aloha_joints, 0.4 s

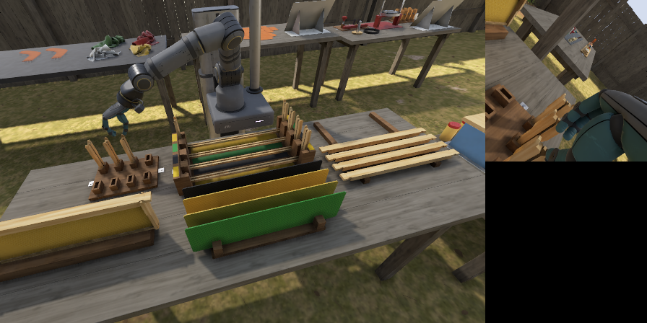R joints -4 38 -73 103 23 26 21, 313 -444 169, 0 -14 -99, 0 -99 14, 20, tips 12 23 104, 18 56 105, 4 56 105. Torso joints 483. Base. Camera 1029 -165 613, -71 16 -69, 24 97 -3
[-0.073, 0.660, -1.275, 1.794, 0.402, 0.452, 0.366, 0.25, 0.012, 0.023, 0.104, 0.018, 0.056, 0.105, 0.004, 0.056, 0.105, 0.483, 0.000, 0.000, 0.000]

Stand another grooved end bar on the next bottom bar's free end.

[-0.032, 0.690, -1.206, 1.833, 0.432, 0.373, 0.365, 0.25, 0.012, 0.022, 0.105, 0.018, 0.056, 0.105, 0.004, 0.056, 0.105, 0.483, 0.000, 0.000, 0.000]
